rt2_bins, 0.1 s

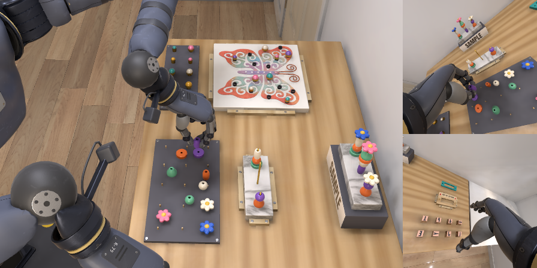R 588 -185 243, 0 0 -100, 100 0 0, 96, tips 15 -12 123, 21 106 124, 4 106 125, -13 107 122, -28 104 102. L 477 223 102, 0 1 -100, -88 -48 0, 6, tips 15 -36 124, 24 -61 125, 6 -55 125, -10 -41 58, -21 -40 52. Camera 782 -426 890, -28 62 -73, 91 41 0

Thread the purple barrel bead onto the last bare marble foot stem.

0 128 128 128 128 128 128 0 128 128 128 128 128 128 128 128 128 128 128 128 128 128 128 143 129 132 128 128 114 255 128 128 128 128 128 128 128 128 128 128 128 128 128 128 128
